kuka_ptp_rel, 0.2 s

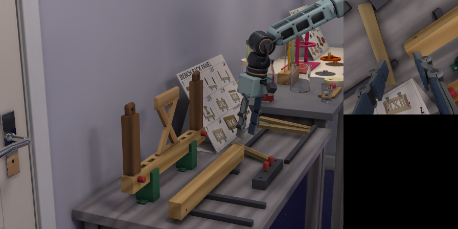R joints 73 68 73 120 96 -59 -120, 468 -126 868, 15 0 -99, 28 96 5, 48. Torso joints 383. Base. Camera -190 1494 1419, 48 -83 -28, -87 -50 -2

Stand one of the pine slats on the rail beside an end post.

PTP_REL {A1 -0.81, A2 1.75, A3 -1.59, A4 -5.97, A5 5.80, A6 -4.09, A7 -6.70}
